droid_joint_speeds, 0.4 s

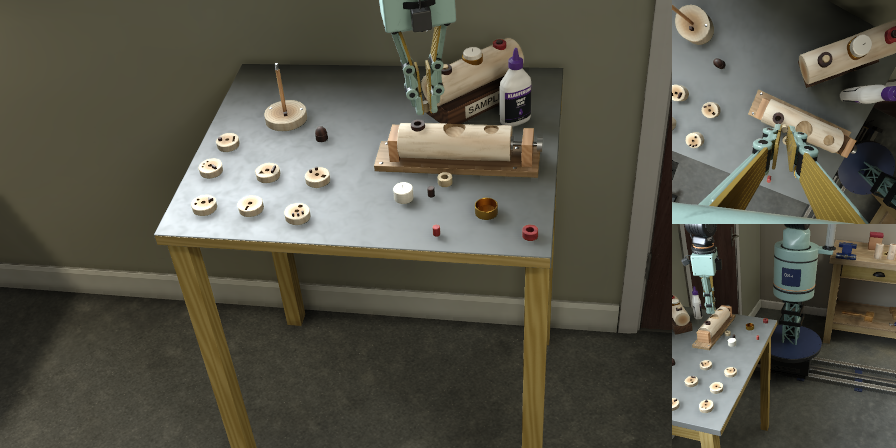R joints 13 48 86 0 47 60, 882 -201 150, -2 1 -100, -96 -28 2, 11. Torso joints 148. Camera 636 1213 1109, 23 -72 -65, -97 -20 -12

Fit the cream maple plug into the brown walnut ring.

[0.00, 0.08, -0.07, 0.00, -0.02, -0.14, 1.00, 0.000]
